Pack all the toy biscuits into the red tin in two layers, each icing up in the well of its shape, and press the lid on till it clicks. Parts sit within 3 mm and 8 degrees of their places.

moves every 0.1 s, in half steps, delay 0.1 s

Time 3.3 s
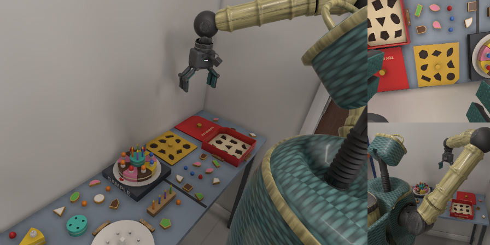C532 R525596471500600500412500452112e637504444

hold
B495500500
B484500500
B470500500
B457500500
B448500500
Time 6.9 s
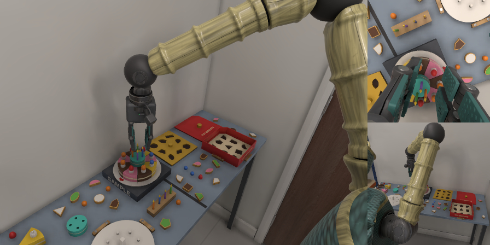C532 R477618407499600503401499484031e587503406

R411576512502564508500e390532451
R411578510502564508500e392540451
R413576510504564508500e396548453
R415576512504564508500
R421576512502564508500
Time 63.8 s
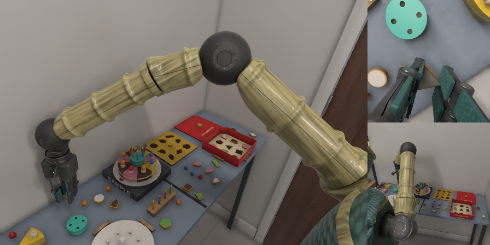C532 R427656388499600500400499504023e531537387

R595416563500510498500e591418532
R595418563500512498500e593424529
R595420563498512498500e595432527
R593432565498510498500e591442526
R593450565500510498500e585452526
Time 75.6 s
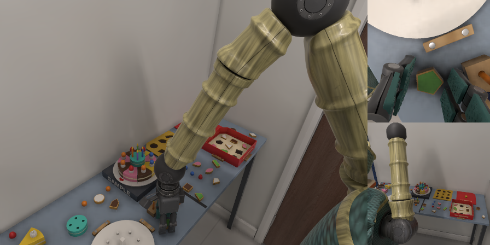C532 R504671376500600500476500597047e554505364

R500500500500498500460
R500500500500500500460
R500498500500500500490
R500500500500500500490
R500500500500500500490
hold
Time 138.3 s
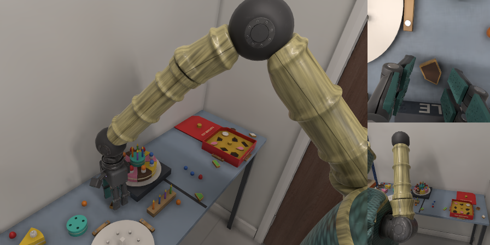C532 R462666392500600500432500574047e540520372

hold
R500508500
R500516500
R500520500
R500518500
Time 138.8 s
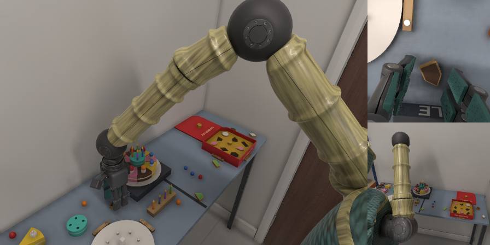C532 R462668392500600500432500574047e539521372

R502512500
R500508500
hold
hold
R500500498500500500460
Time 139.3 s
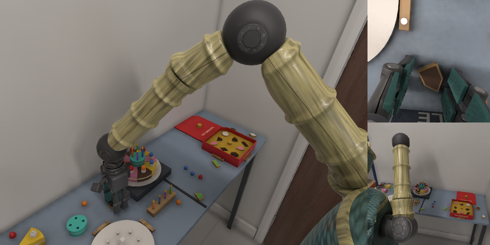C532 R462671393500600500432500574047e538522373

R500500498500500500460
R500500500500500500460
hold
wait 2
R500498500500500500460
hold
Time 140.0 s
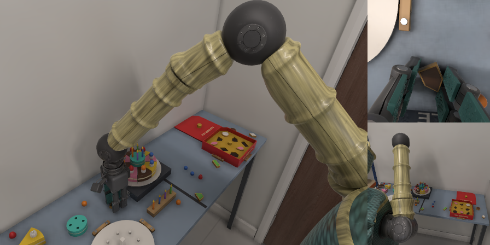C532 R462671392500600500432500574033e538522373

hold
R500500498
hold
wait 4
R504486500
R508470502
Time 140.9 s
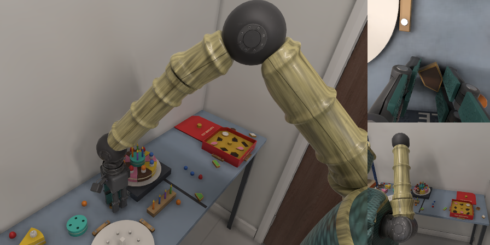C532 R462671392500600500432500574033e538522372

R522446503
R540430506e556448501
R560426511e570440503
R577436516e576440506
R595460521e574446512
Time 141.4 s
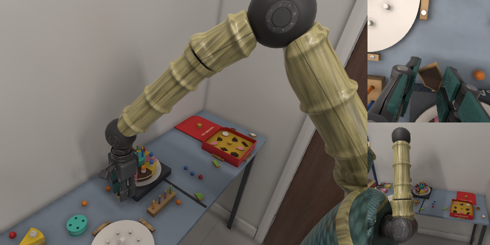C532 R470657394499600500432499574033e550511372

R609482527e571454517
R614494534e567462523
R612498538500498498500e565468525
R610500541e565472527
R606500545e563478529
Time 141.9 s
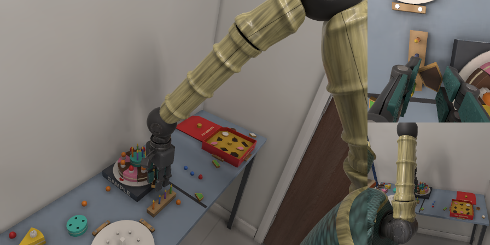C532 R498651402499600500432499573033e569499377

R602500551
R599500555
R595500559
R591500563e562490537
R587500566
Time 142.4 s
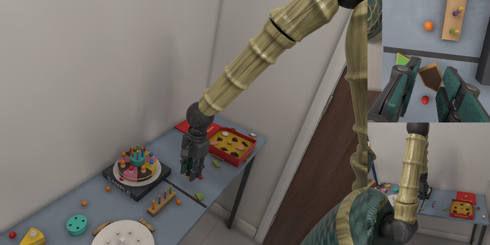C532 R526651416499600500432500573033e587494386

R587500570
R580500574
R578500580e560504543
R574500584
R572500588
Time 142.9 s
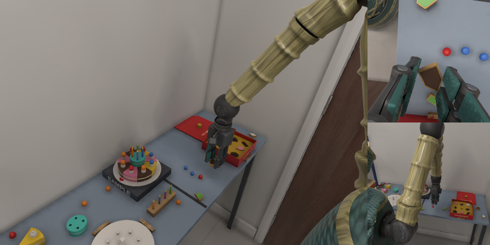C532 R549651435499600500432500573033e605493398

R568498591
R563498595e556516545
R561500601502498500500
R559500605
R555500609e544528548
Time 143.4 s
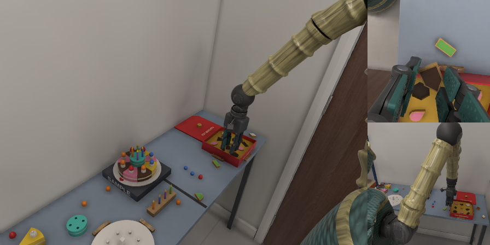C532 R568651460499600499431500573033e622498411

R549502609e538532550
R543510602e530536550
R536520592e518538549
R526530575e506538546
R517534555e498534540
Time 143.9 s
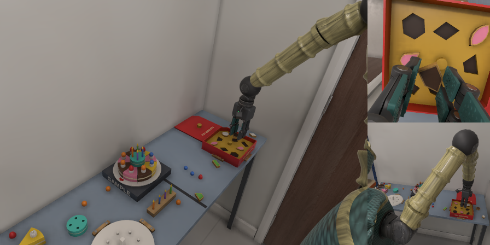C532 R581654487499600499431500572033e633507425

R510528533e495524528
R505516518e495514516
R502506506e496506506
Re498502500
hold
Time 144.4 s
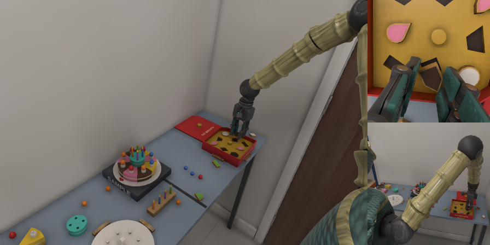C532 R584660496499600500431500573033e632513432

hold
hold
hold
R498510498
R498520498
R500522500
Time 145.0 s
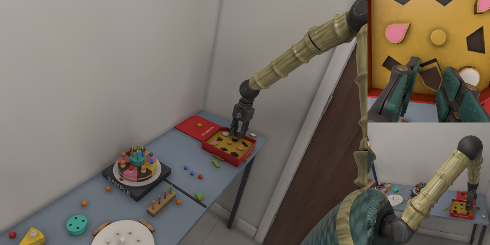C532 R583662495499600500431499573033e632513432

R500518500
R500512500
R498508498
R500506498
R500504500
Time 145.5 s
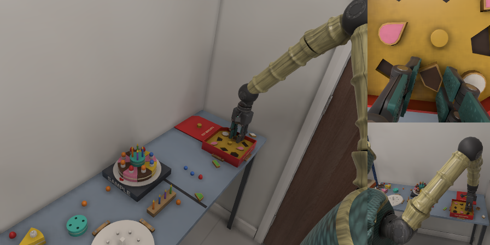C532 R583666496499600500431499573033e630515434

R500502500
hold
hold
R500500498500500498510
hold
R500500500500500500500
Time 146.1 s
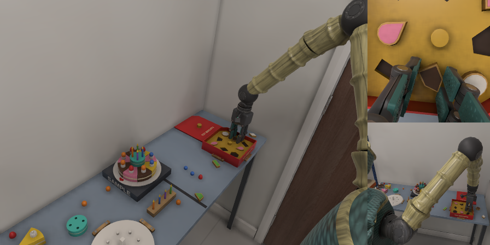C532 R583666496500600500431500573036e629515434

R500498500
hold
hold
hold
hold
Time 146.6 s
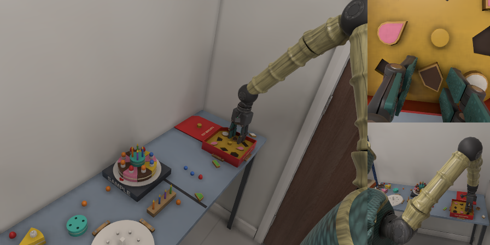C532 R583666496500600500431500573043e629516434

R500486498
R500470498e515488489
R500454500e523482481
R500446508500498500500e523480479
R503460524500494500500e520494495
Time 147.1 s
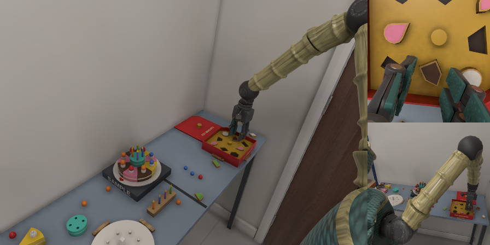C532 R583661496500600500431500573043e632513432

R504480544500490500505e519514515
R507500570500488500500e516534535
R510510589500486500500e516550547
R510520591500486500500e513558553
R508532582500486500500e507560554
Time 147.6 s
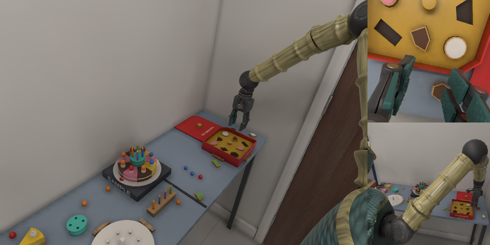C532 R585656511500600500425500566048e637518437

R507540564502488500500e500552546
R504540542502490500500e496542534
R501530518e497526518
R500516504
R498506500
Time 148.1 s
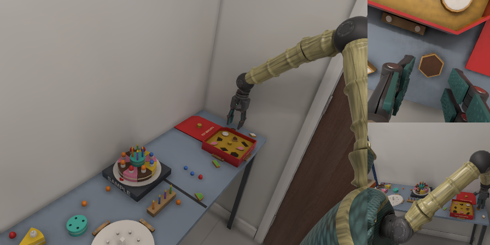C532 R587666526500600499418500558048e638531448

hold
hold
R500498498
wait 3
R498498498
hold
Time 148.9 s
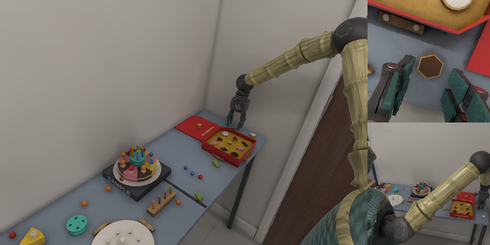C532 R587667526500600500419500558048e637532448

hold
R500498498
hold
R500502498
R502512498
R502518498
R500518498
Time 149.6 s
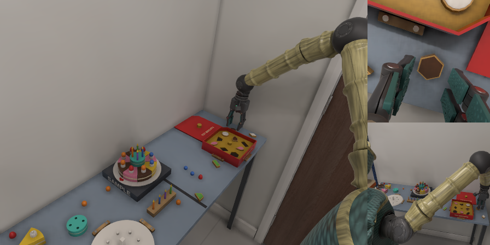C532 R587668526500600500419500558048e637532448

R498514498
R500510498
hold
hold
R498498500500500500460
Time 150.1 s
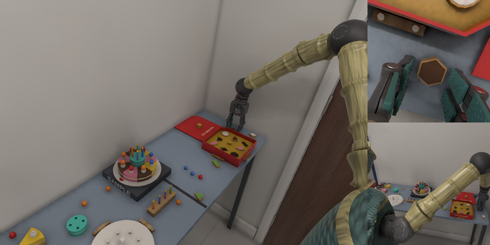C532 R587671526500600500419500558048e636534450

R498498498500500500460
R500500498500500500460
R500500500502500500466
hold
hold
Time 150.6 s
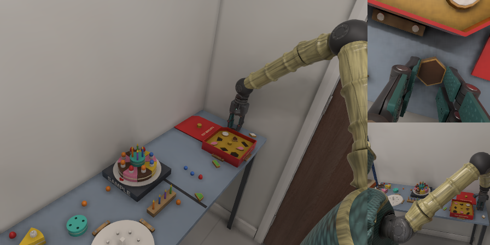C532 R587671526500600500419499558033e636534450

R500486498
R500470496
R497446486e515472479
R493432472498498500500
R493440448498496498500
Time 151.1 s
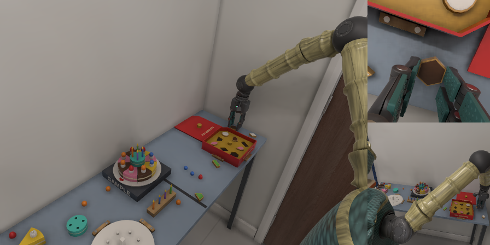C532 R587665525500600501419499558033e638530447

R490460425500494498500
R485480407500492500500e504450456
R483492393498492500500e502456458
R483500389498494500500e494456456
R481500387498494500500e490458455
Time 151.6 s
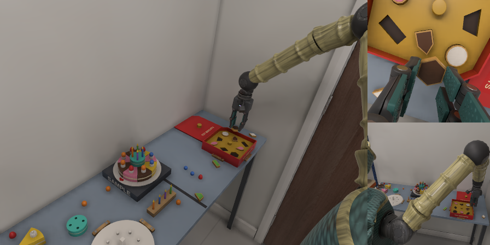C532 R583656504500600501415499553033e639516435

R481498389498492500500e488460455
R483500393498492500500e484464459
R486510409498494500500e481474469
R487516429498494500500e481486483
R492518456e486496495
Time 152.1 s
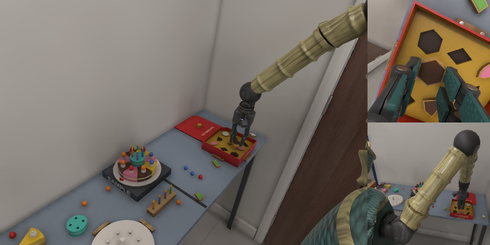C532 R579657475500600501412499548033e634505423

R497514478e490500502
R498508490e498502504
Re500502502
R498500500
hold
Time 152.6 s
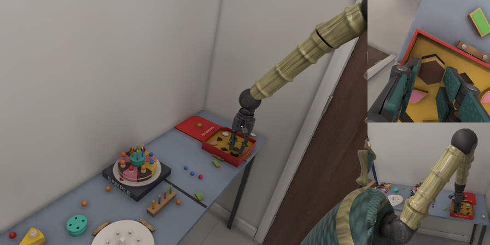C532 R578660469500600500411500546033e632505422

hold
hold
hold
R500500500
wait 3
R500508500
R500518500
R500522500
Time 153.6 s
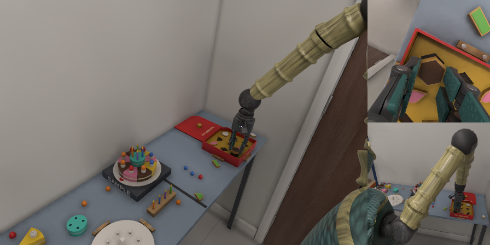C532 R578661469500600500411500546033e631505423

R500518500
R500512498502498500500
R498510498
R500508498
R500504500
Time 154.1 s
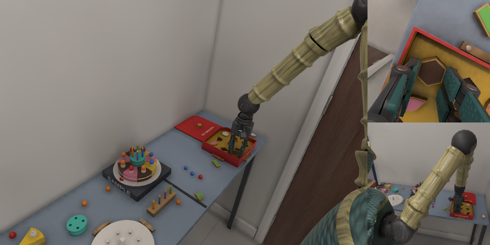C532 R578666469500600501411500545033e628507425

R500502500
hold
hold
R500502500500500500510
R498502500500500500508
hold
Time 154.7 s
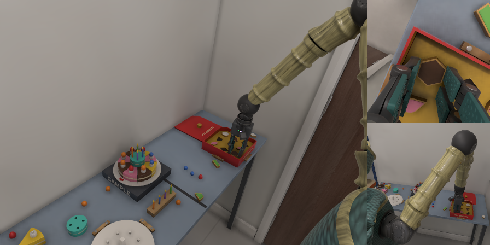C532 R578666469500600500411500545036e628508426

hold
hold
hold
hold
R500486500
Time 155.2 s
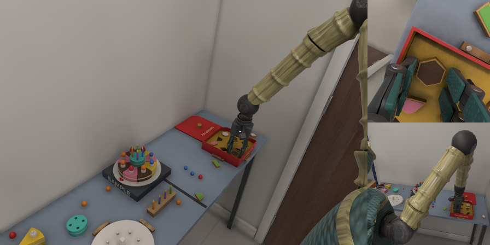C532 R578666469500600500411500545042e627508426

R500470500e521488485
R498452496500502500500e529480475
R494446492500506500500e524476467
R483460477500514500500e494474466
R470482458500524500506e464476466
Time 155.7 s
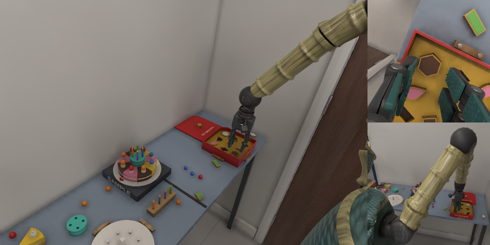C532 R577656468499600500413499548042e632504421

R455494436500532498500e436474459
R448498421500538500500e420474448
R442498411500540500500e415474442
R438500407500542500500
R434500409498540500500
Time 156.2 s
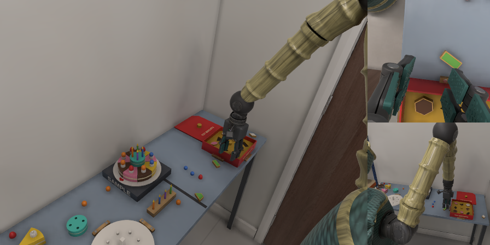C532 R563655448500600501433499574048e614496407

R434500409498540502500
R436502407500540502500e429490434
R436508407500540502500
R434522407498540502500
R438532413498540502500
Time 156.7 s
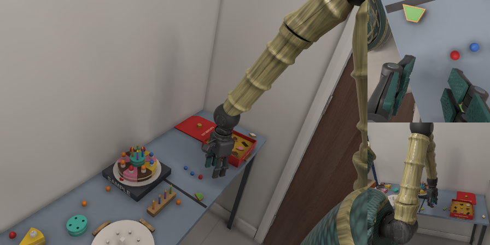C532 R546656423500600501466499594048e591492388

R448540425498538502500
R459540440498532502500
R476530463498520500500
R487518481500512502500
R494508494
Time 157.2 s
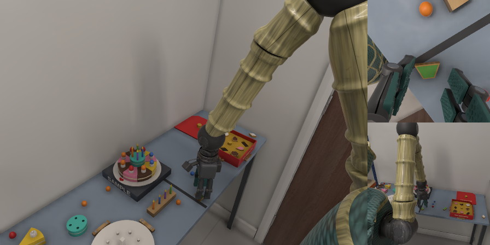C532 R535666407501600501493499600048e571497376

R498502498
hold
hold
R500508500
R500516502498498500500
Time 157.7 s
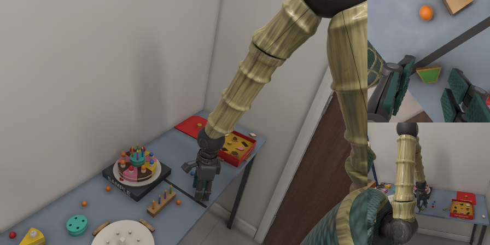C532 R534666407500600501495499600048e570498376

R500520502
R502518502
R502512498
R500508498
hold
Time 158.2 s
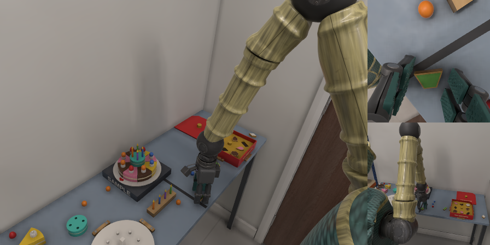C532 R534671407500600500494500600048e567501380

hold
R500498500500500500460
R500500500500500500460
R500500500500500500460e502500502
R500500500500500500473e502500502
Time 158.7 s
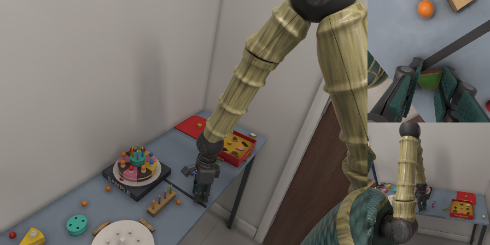C532 R534671407500600500494500600027e567501380

Re502500502
hold
hold
hold
R500486502
R502470506502504500500
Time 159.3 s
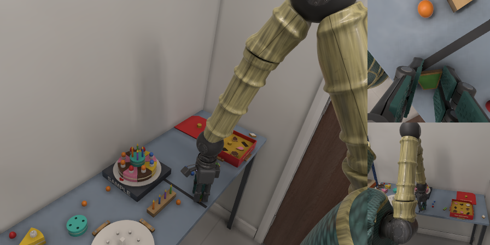C532 R534671407500600500494500600026e567501380

R507448518502508500500
R512434533500514500500e551466478
R517442553500518500500e550474496
R523462571500522498500e533490514
R526482589500524498500e518502533
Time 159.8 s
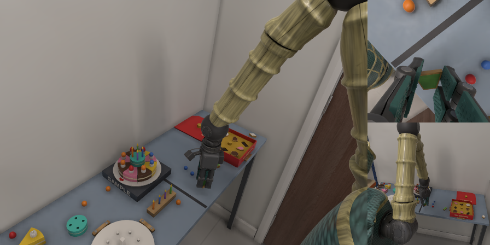C532 R537658414499600501504499600026e578494376

R531494600500524498500e510510545
R535500606500524500500
R535502608502524500500
R535502608502524500500
R535500606502522498500
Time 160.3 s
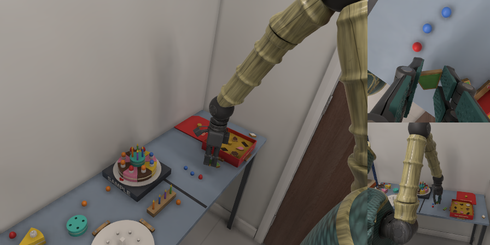C532 R546656441500600499526501597026e583496389

R535500608502522498500e506522550
R535500608502524498500e507524554
R535502606502524500500
R533502604502524500500
R531500598502524498500
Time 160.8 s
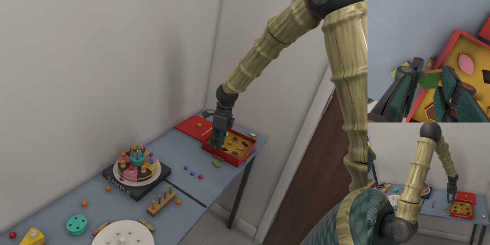C532 R555656470500600499546501589026e585502404

R528502587502524498500
R521510569502522500500e500526538
R516518549502518500500e500524534
R511518531502512500500
R503514514502506500500
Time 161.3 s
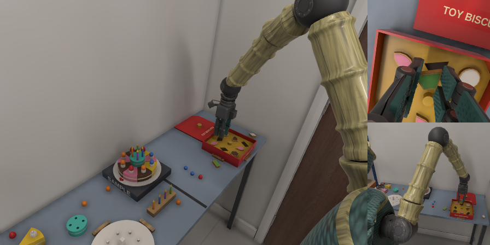C532 R562658492500600500564500577026e585510415

hold
hold
R500500498
hold
R500500500
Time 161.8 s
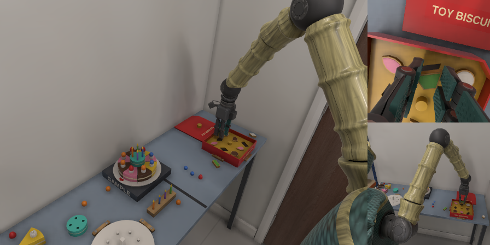C532 R563660494500600501566499575026e584512417

hold
R500504500
R498516500
R498522500
R500520500
R500514498
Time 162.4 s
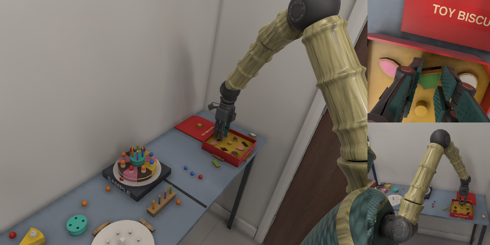C532 R563663494501600500566499575026e583513418

R500510498
R500508500
R500506500
hold
hold
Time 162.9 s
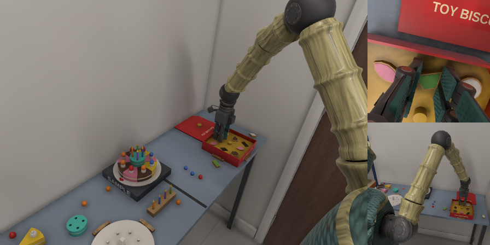C532 R563666494500600500566499575026e583515420

R500502498500500500510
hold
R500500500
hold
hold
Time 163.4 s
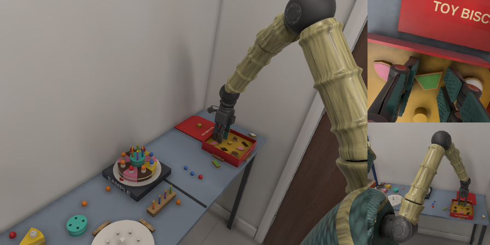C532 R563666494500600500566500575036e583515420

hold
R500486500
R500470498
R498454494500502500500
R497446488500504500490
R493460472500510500500e500472462
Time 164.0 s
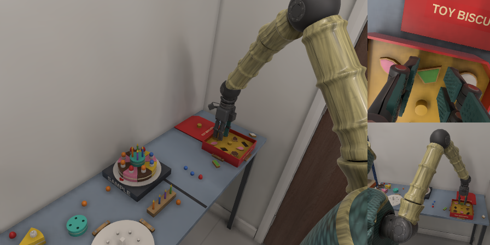C532 R563660493500600500566500575036e584512417

R490480449500518500500e490476457
R486494421500524500500e459480436
R481498399498528500500e438480415
R477502389500530498500e425488402
R479508391500530498500e429492404
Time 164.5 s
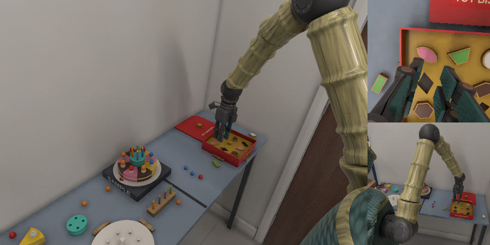C532 R560655477500600500579500562026e576505401

R485520405498528500500e432506421
R488532427498524502500e445514447
R490540453498516500500e465516484
R493540476498508500500
R496530492
